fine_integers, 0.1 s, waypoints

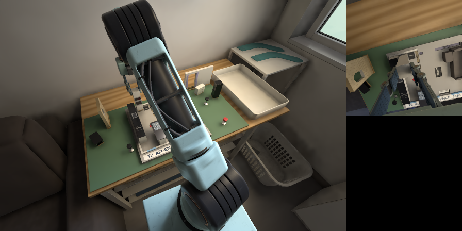R 628 80 192, 0 0 -100, 6 -100 0, 36. Base. Camera -9 108 729, 58 -22 -78, -36 -93 0
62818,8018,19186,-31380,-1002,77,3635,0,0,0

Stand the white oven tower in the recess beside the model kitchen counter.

62954,8344,18734,-31338,-725,-103,16,25,-21,1
